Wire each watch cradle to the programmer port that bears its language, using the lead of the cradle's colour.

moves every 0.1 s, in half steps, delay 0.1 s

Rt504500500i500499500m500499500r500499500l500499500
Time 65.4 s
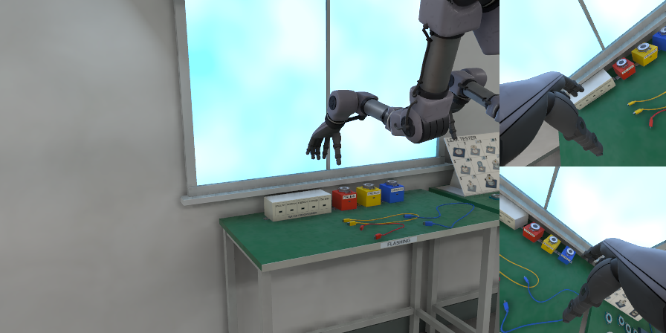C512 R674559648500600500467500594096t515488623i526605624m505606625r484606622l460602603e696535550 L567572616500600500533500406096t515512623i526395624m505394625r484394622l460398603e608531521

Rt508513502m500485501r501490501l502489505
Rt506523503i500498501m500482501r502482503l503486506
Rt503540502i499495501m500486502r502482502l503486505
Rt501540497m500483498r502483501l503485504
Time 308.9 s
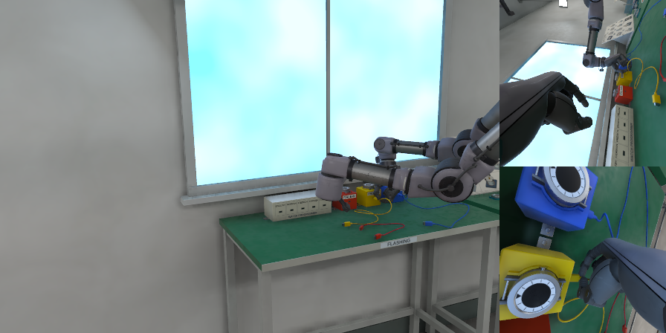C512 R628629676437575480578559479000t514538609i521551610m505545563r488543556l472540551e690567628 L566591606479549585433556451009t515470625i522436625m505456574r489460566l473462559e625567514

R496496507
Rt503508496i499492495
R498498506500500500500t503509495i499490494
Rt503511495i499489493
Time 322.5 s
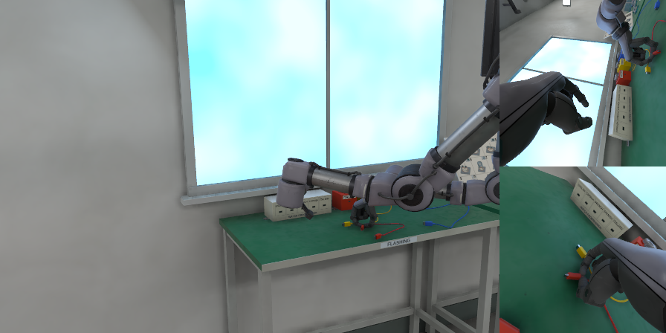C512 R598637624496600497432500573000t515538609i521553610m505545564r488542557l472539552e684587562 L537591593479549585433556451009t515470625i522436625m505456574r489460566l473462559e596568500

hold
R500496500
R500490500
R500480500
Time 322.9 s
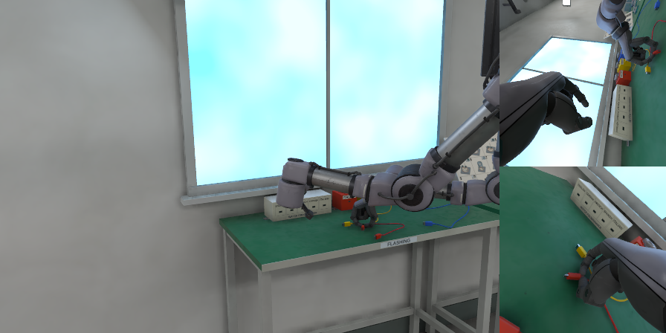C512 R598637624496600497432500573000t515538609i521553610m505545565r488542558l473539553e684587562 L537591593479549585433556451009t515470625i522436625m505456574r489460566l473462559e596568500

R500470500
R500468500
R500474500
R498484499
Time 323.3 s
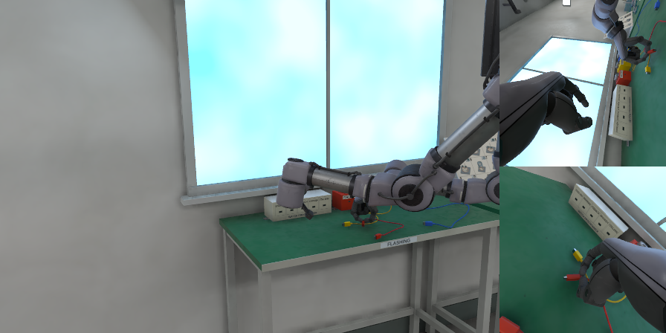C512 R598632624496600497432500573000t515539609i521553610m505545565r488542558l473539553e684587562 L537591593479549585433556451009t515470625i522436625m505456574r489460566l473462559e596568500

hold
hold
hold
R497492501498498499500 L506502499500504500500
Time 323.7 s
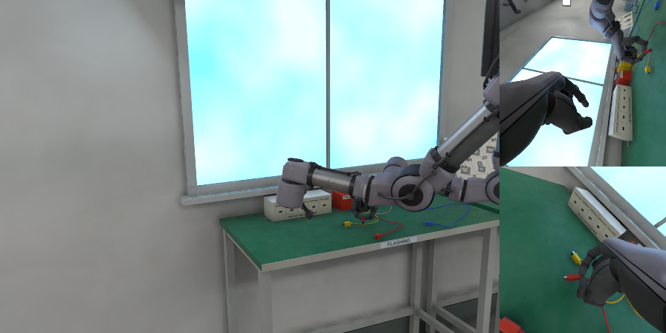C512 R598630624496600497432500573000t515539609i521553610m505545565r488542558l473539553e684587562 L537591593479549585433556451009t515470625i522436625m505456574r489460566l473462559e596568500

R492482497494496498500 L514504497500508500500
R482468495488494497500 L524508497497514501500
R473456489482492495500 L535512495497520501500
R462448484477490492500 L544514491497528501500
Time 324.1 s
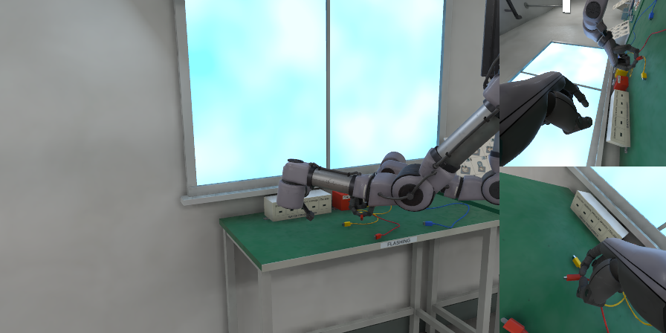C512 R596625623498600491430505571000t515539609i521553610m505545565r488542558l473539553e681587564 L541593592485550585430555456009t515470625i522436625m505456574r489460566l473462559e596567500

R454448479474488492500 L551514489499532502500
R446458476474488492500 L545512487499528502500
R440466471472488491500 L539510488498524499500
R435472468472488491500 L528506490498518499500
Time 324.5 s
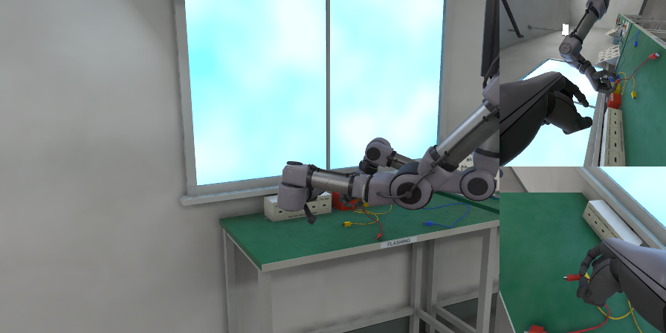C512 R587616618505596473425521563000t515539609i521553610m505545565r488542558l473539553e669585570 L551595589502551586421554470009t515470625i522436625m505456574r489460566l473462559e595567501

R433476467474488492500 L518502495500514500500
R435478468474488492500 L508502498
R433478467472488491500
R430478467474488492500
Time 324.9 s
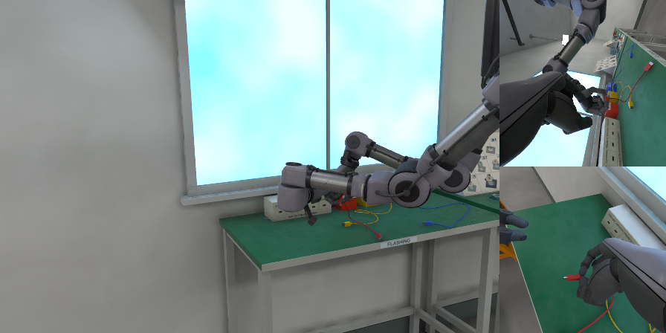C512 R573611610514589456422537550000t515539609i521553610m505545565r488542558l473539553e652580575 L555596588509551586419554476009t515470625i522436625m505456574r489460566l473462559e595566502

R433478467474488492500
R441480470476490493500
R447484474479492495500
R462488481485494497500
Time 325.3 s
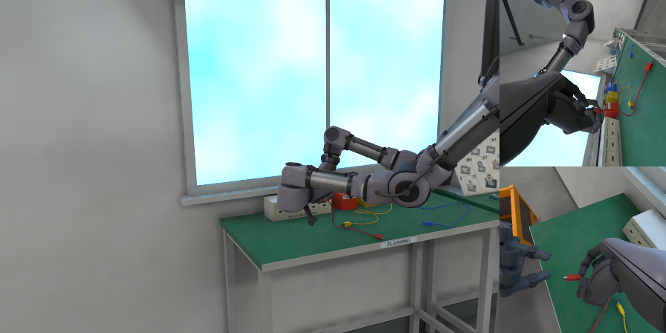C512 R560606603523578442421550536000t515539609i521553610m505545565r488542558l473539553e638571579 L554596589509551586419554476009t515470625i522436625m505456574r489460566l473462559e595566502

R476492486489496498500 L501500498
R490496493
hold
R500500500
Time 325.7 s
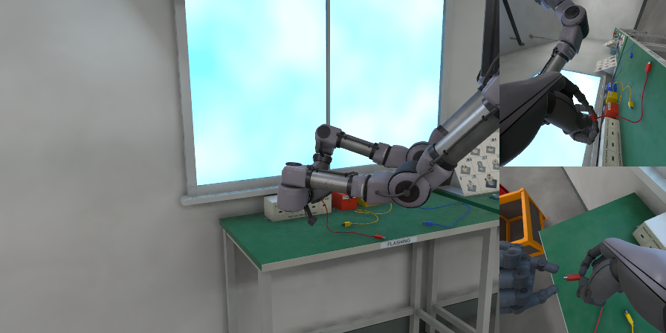C512 R556604600526574438421553530000t515539609i521553610m505545565r488542558l473539553e632567581 L555596588509551586419554476009t515470625i522436625m505456574r489460566l473462559e595566502

hold
hold
hold
L501504506502502504500
L501506513503504507500
